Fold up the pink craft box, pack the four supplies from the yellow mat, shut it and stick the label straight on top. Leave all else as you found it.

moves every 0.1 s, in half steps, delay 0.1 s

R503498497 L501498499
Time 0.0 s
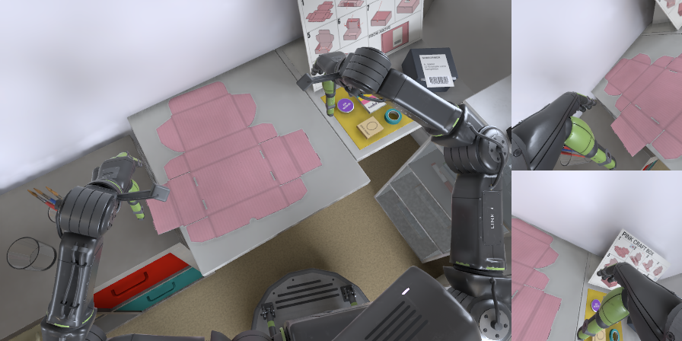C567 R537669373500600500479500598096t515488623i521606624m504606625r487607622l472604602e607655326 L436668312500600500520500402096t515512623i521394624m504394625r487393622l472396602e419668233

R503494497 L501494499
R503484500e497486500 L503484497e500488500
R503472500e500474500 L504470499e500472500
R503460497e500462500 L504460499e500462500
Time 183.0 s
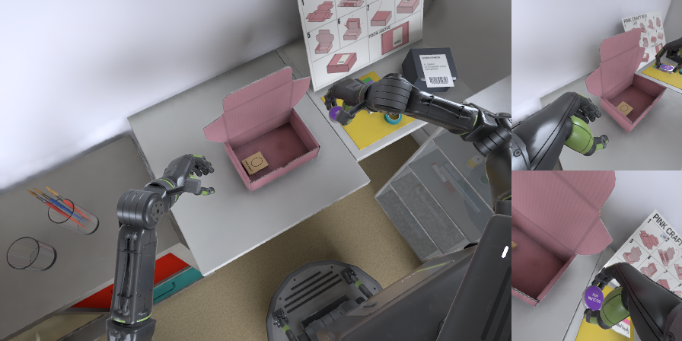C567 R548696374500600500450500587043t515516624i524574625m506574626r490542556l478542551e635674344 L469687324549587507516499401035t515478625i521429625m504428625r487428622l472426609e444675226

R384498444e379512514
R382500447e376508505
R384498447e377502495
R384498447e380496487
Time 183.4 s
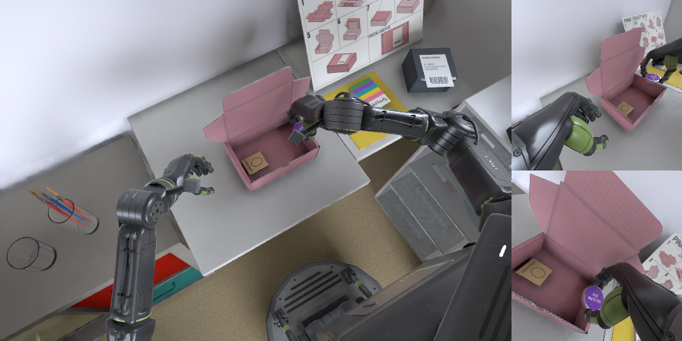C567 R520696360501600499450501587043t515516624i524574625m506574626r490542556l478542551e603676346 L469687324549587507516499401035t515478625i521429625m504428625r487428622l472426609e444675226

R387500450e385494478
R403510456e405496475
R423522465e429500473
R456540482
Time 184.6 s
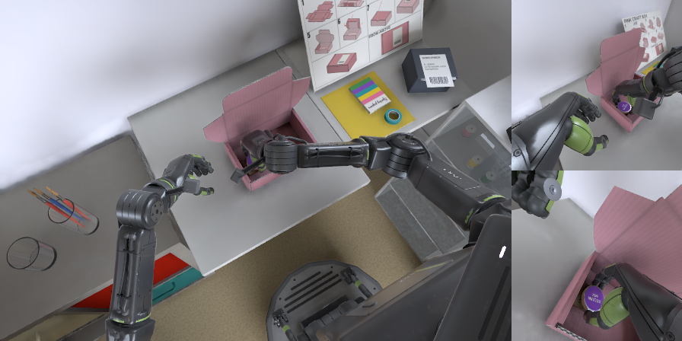C567 R495715350500600499450501587050t515513625i524577625m506578626r490542556l478542551e583682337 L469687324549587507516499401035t515478625i521429625m504428625r487428622l472426609e444674226

Rt500495500i500508500m501508500r500499504l500499503
Rt500498500r500498508l501498506
Rl500499503
Rt500501500l501498503
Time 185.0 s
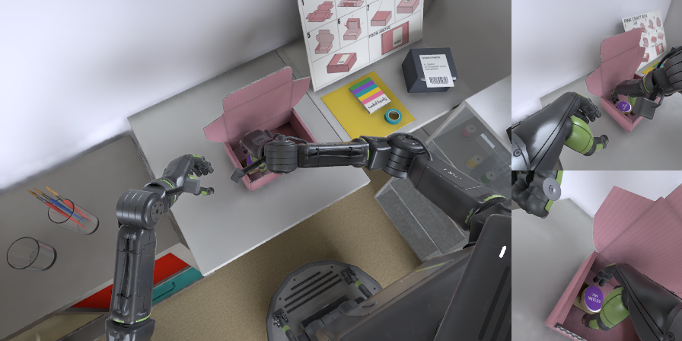C567 R495715350500600499450501587062t515508625i524585626m506585626r490540562l478540555e583682337 L469687324549587507516499401035t515478625i521429625m504428625r487428622l472426609e444674226

Rm500499500r500500502l501499503
R504498499r500500502
hold
Rl500500501
R503498500
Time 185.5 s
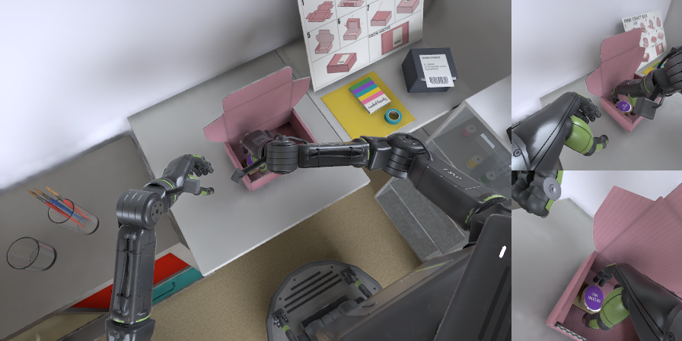C567 R495715350500600499450501587061t515508625i524585626m506585626r490540566l479539559e583683337 L469687324549587507516499401035t515478625i521429625m504428625r487428622l472426609e444674226

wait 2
R503460500
R504424501t500494500i500506500m500507500e489464517
R513416504500496500500t500482499i500518500m500519500
R528430511501490499500i500515500
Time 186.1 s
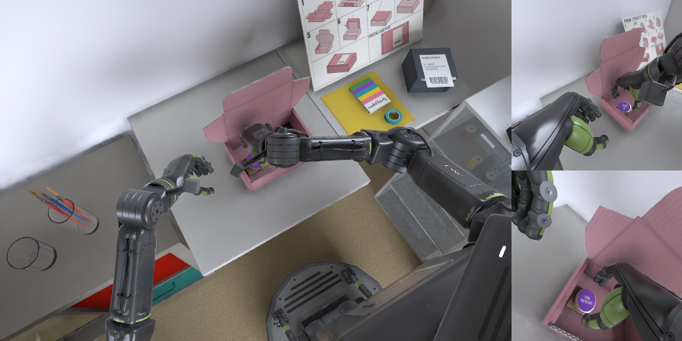C567 R496705350500600499450501587067t515506625i524588626m506588626r490540566l479539559e582679339 L469687324549587507516499401035t515478625i521429625m504428625r487428622l472426609e444675226

R564456526501476499500m500512499
R598480539503462500500i500503499
R618492547503456500500
R623494549504454499500e645488517
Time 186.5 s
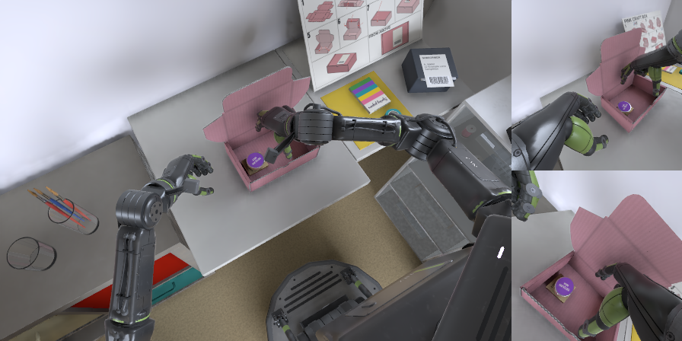C567 R511697357501600502433499574096t515491624i524602625m507604625r490540566l479539559e596676345 L469687324549587507516499401035t515478625i521429625m504428625r487428622l472426609e444675226

R620496549504454499500e644478506
R617496549503454500500
R615498550501452499500
R611498555504450499500
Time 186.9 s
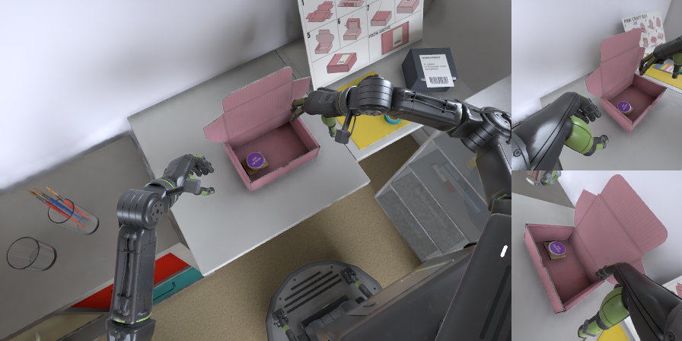C567 R541697370500600506409498541096t515490624i524603625m507604625r490540566l479539559e635671345 L469687324549587507516499401035t515478625i521429625m504428625r487428622l472426609e444675226

R604500559504448499500
R597502563504446499500
R590504568504442499500
R583506569506440497500
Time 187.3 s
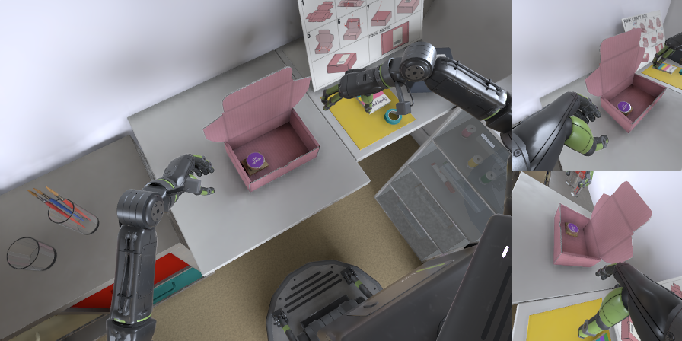C567 R562698385498600509400498502096t515490624i524603625m507604625r490540566l479539559e648666342 L469687324549587507516499401035t515478625i521429625m504428625r487428622l472426609e444675226

R579508574507440498500
R573510574507440498500
R565514565507444498500
R553522551504454499500
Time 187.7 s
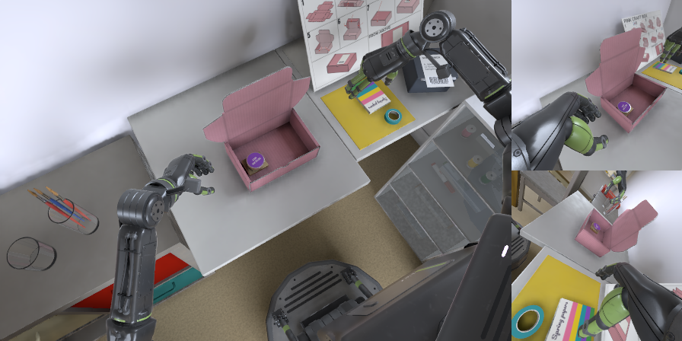C567 R576700399495599512407499464096t515490624i524603625m507604625r490540566l479539559e643665344 L469687324549587507516499401035t515478625i521429625m504428625r487428622l472426609e444675226

R534538530503472497500
R514548511503488497500
R506534500
hold
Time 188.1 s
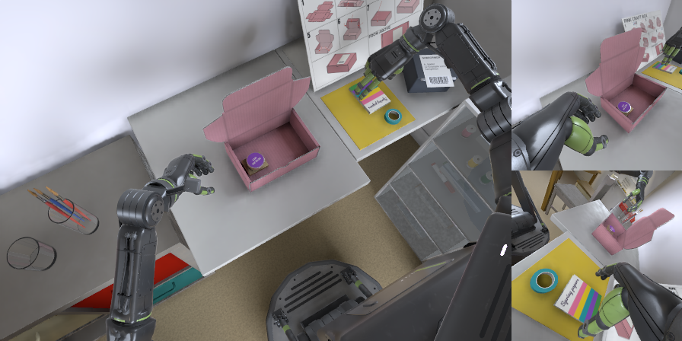C567 R583709405493599512415500447096t515490624i524603625m507604625r490540566l479539559e634664348 L469687324549587507516499401035t515478625i521429625m504428625r487428622l472426609e444675226

hold
R499498499
hold
R500500497
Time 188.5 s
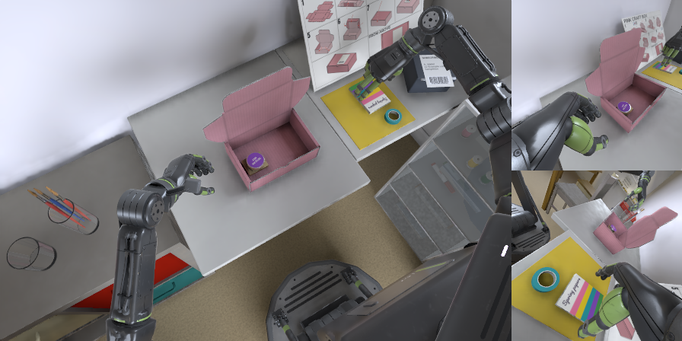C567 R583709405493599512415501448096t515490624i524603625m507604625r490540566l479539559e634665348 L469687324549587507516499401035t515478625i521429625m504428625r487428622l472426609e444675226

R500512497
R500526497t500508500i500494500m500495500
R499532496i500493500
R500528497t500507500i500494500m500494500
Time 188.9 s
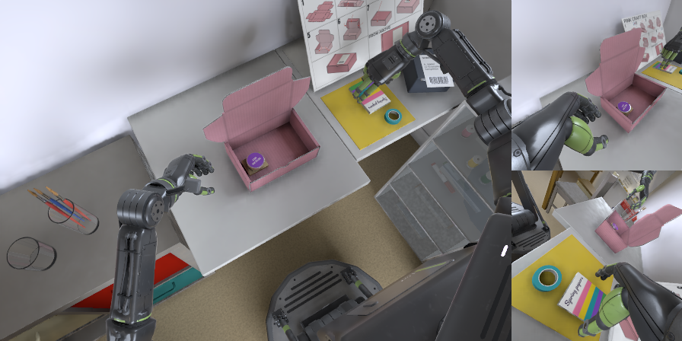C567 R582714405493599512415501448087t515497624i524598625m507600625r490540566l479539559e633667347 L469687324549587507516499401035t515478625i521429625m504428625r487428622l472426609e444675226

R501524499t500506500i500494500m500495500
R500518497t500507500i500494500m500495500
R500508497t500507500i500494500m500495500
R500502497t500502500i500494500m500495500
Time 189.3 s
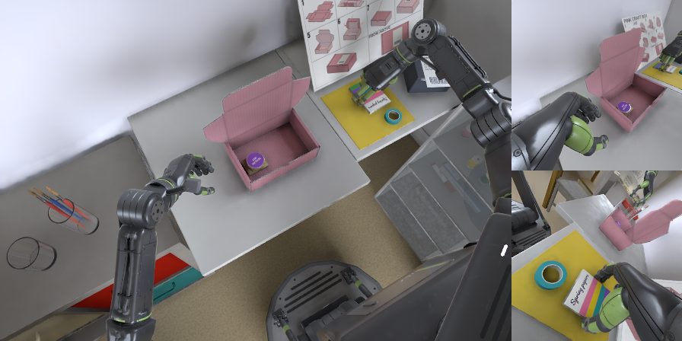C567 R582718405493599512415501448076t515502624i524592625m506594625r490540566l479539559e632668347 L469687324549587507516499401035t515478625i521429625m504428625r487428622l472426609e444675226

R500502497i500499500m500495500
R500502497m500495500
R501502499t500506501i500497501m500499500
Rt501513501i499493501m500497500r500500498l500501499
Rt501520500i499489501m500493500r500500497l501500497
Rt501521499i499488500m500491499
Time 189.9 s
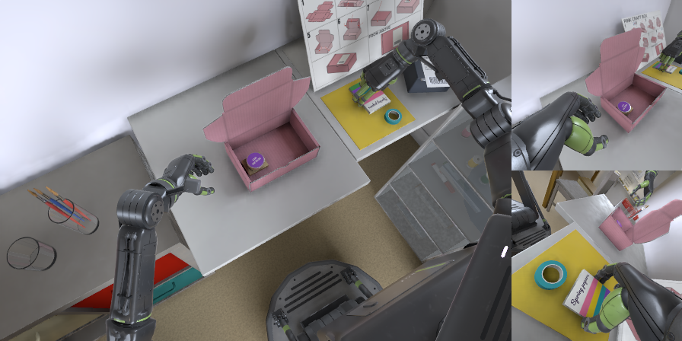C567 R582719405493599512415501448074t515502624i524591625m506592625r490540566l479539559e632669347 L469687324549587507516499401035t515478625i521429625m504428625r487428622l472426609e444675226

R500498497r500500497l501501497
R500470497r500500497l501501497
R496438493
R478428474r500500497l500500498e524478498
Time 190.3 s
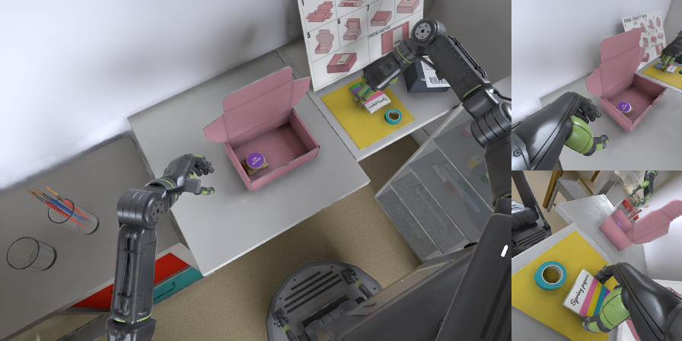C567 R582715405494599512415501448072t514503624i524590625m507591625r490540561l479540555e634667347 L469687324549587507516499401035t515478625i521429625m504428625r487428622l472426609e444675226

R459438450500502500500
R438450426r500501497l500500498
R422462411500502500500
R411468408
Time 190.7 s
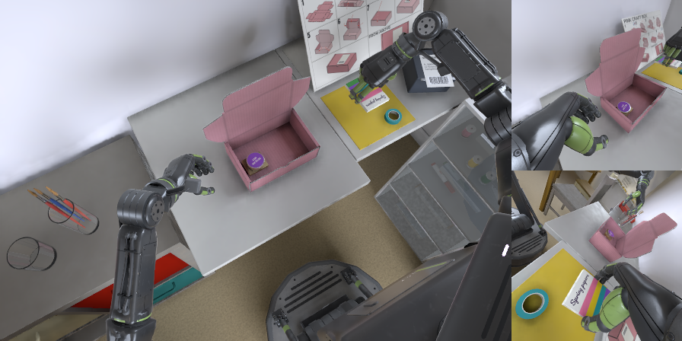C567 R571702393494599513414501449072t515503624i524590625m507591625r490540558l479540553e640666345 L469687324549587507516499401035t515478625i521429625m504428625r487428622l472426609e444674226

R405472414r500501498l500501499
R400476423499502501500
R394482431e448502517
R389488440m499492500r499502499l500501499e430502518
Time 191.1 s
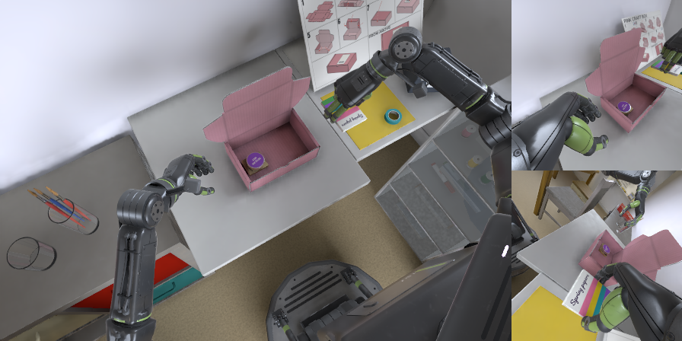C567 R550697375494599513414501450072t515503624i524590625m507591625r490541557l479541551e632668347 L469687324549587507516499401035t515478625i521429625m504428625r487428622l472426609e444675226

R385494450
R380498454500502500500
R383502460
R408518469
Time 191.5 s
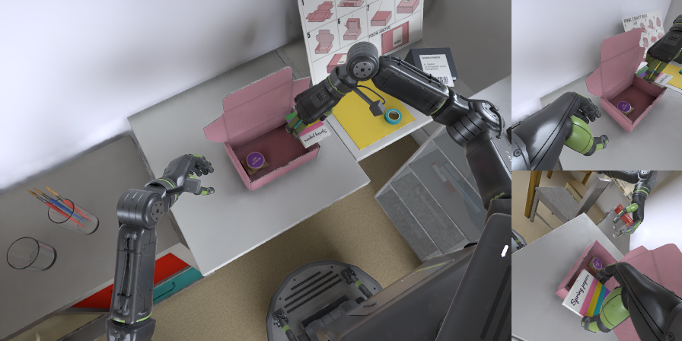C567 R527696365495599512413501450072t515503624i524590625m506591625r490543556l478542551e617669349 L469687324549587507516499401035t515478625i521429625m504428625r487428622l472426609e444674226

R439534480
R473552491
R496562499
R504564501
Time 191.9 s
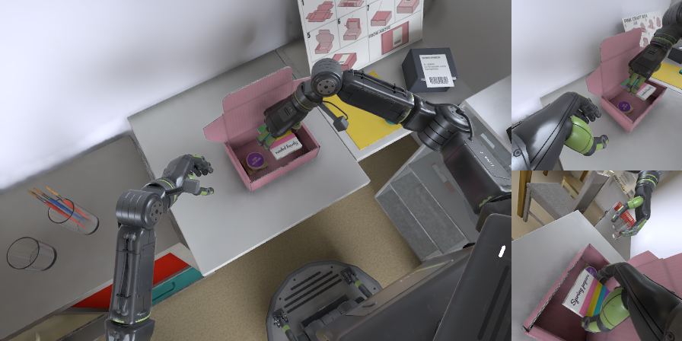C567 R512704360495599512413502451072t515504624i524590625m506591625r490543556l478542551e604672348 L469687324549587507516499401035t515478625i521429625m504428625r487428622l472426609e444674226

R504558501t501515500i500492500m500494500
R503544500501500501500t500505500i500497500m500498500
R501528499t500499500i500501500m500501500
R501514499t500497500i500503500m500503500
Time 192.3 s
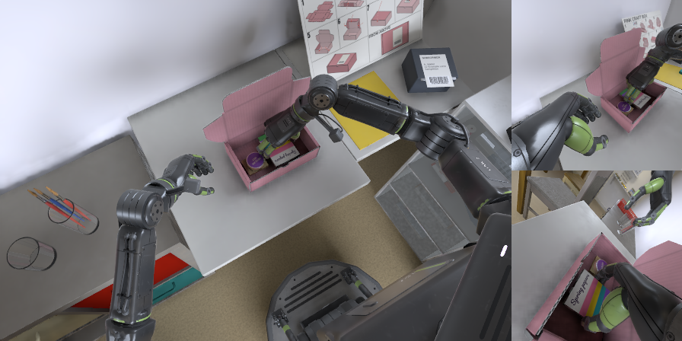C567 R512717360494599513413501451073t514503624i524591625m506591625r490543556l478542551e605679345 L469687324549587507516499401035t515478625i521429625m504428625r487428622l472426609e444674226

Rt500496500i500505500m500506500
Rt500491500i500509500m500511500r500498504l500499504
Rt501493500i500506500m500512500r500499504l500499503
Rt501496500m501511499r500498507l501498506
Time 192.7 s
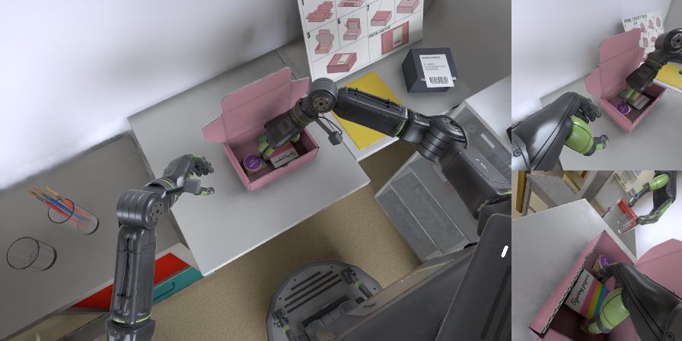C567 R512718360494599513413501451088t514495624i524599625m506597626r490542558l478541552e605679345 L469687324549587507516499401035t515478625i521429625m504428625r487428622l472426609e444674226

Rl500499503
Rt500501500r500500504
Rm500501500r500500502l500500502
Rm500499500r500500502
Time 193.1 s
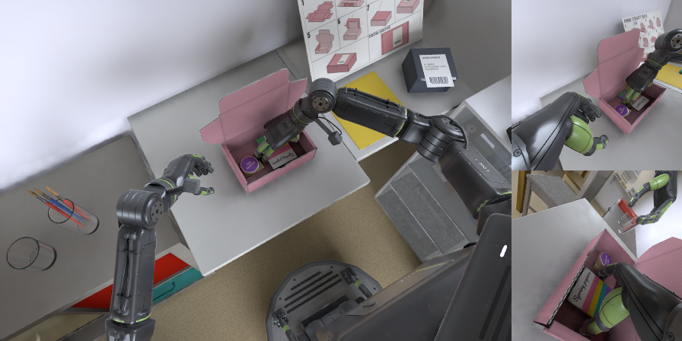C567 R512719360494599513413501451094t515494624i524600625m507605625r490541564l478540556e605679345 L469687324549587507516499401035t515478625i521429625m504428625r487428622l472426609e444674226

R503486500
R503452500i500499500m500497500r500500502l501500502
R503422500m500495500e499462518
R504412501500502500500
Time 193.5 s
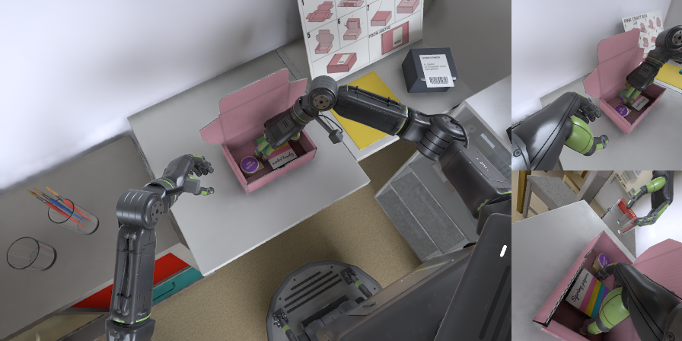C567 R512712360494599513413501451092t515494624i524599625m507603625r490541566l478539559e605675347 L469687324549587507516499401035t515478625i521429625m504428625r487428622l472426609e444674226

R517422505499510501500t500507500i500494500m500491500
R548446513497526500500
R578468525496542501500t500506500i500494500
R600486532494554503500t500505500i500495500m500494500
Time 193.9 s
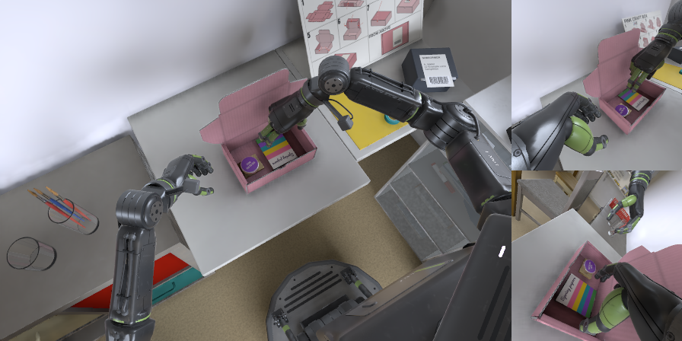C567 R517699362495599513409501459080t515499624i524594625m507595625r490541566l479539559e610670349 L469687324549587507516499401035t515478625i521429625m504428625r487428622l472426609e444674226

R608492535493560502500t500506501i500497501m500497501r500500499
R611496535494560500500t500503500i500498500r500499500
R611498535494560500500t500501500i500499500m500498500
R614500535493562502500
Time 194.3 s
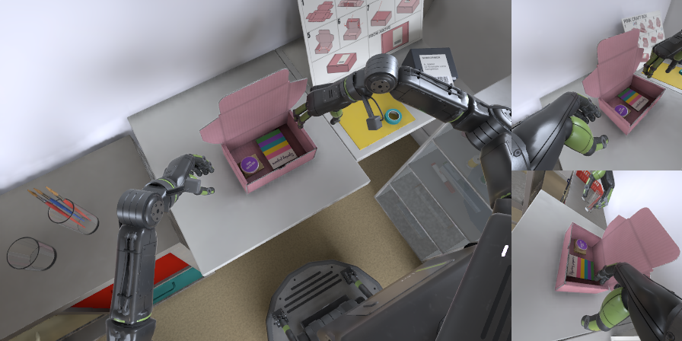C567 R540697370499599510400498502070t515505625i524590626m506591625r490541566l479539559e633670346 L469687324549587507516499401035t515478625i521429625m504428625r487428622l472426609e444675226

R617502535493562502500
R618504533494560500500
R619506535494560500500
R619508535496562501500
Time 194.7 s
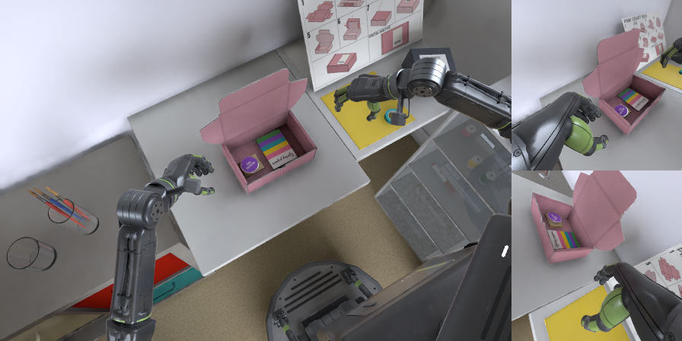C567 R569698379501600504415499552069t515504624i523589625m506589625r490540566l479539559e660663334 L469687324549587507516499401035t515478625i521429625m504428625r487428622l472426609e444675226

R617510532496560501500
R605516526494552500500
R584526523494542500500
R548542513497524500500
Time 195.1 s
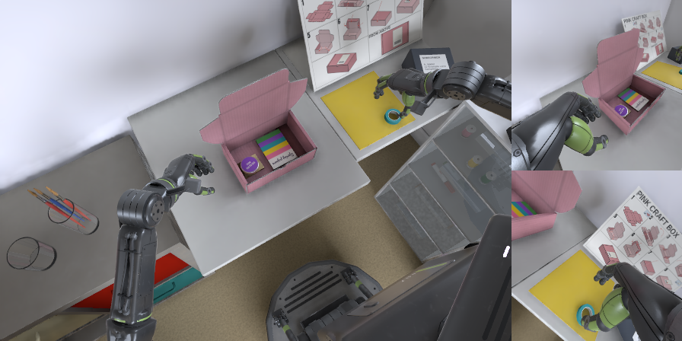C567 R593701386501600500444500583069t515504624i523589625m506589625r490540566l479539559e672654325 L469687324549587507516499401035t515478625i521429625m504428625r487428622l472426609e444675226

R517548503500510500500
R504528499
R500506497
hold
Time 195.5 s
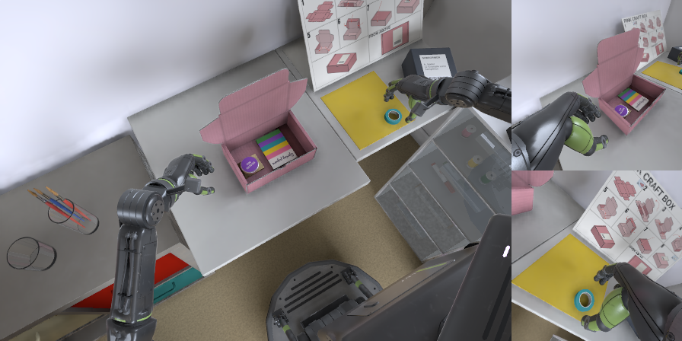C567 R597709387500600499450501587069t515504624i523589625m506589625r490540566l479539559e673654324 L469687324549587507516499401035t515478625i521429625m504428625r487428622l472426609e444675226

hold
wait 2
R499498499
R497498497
hold
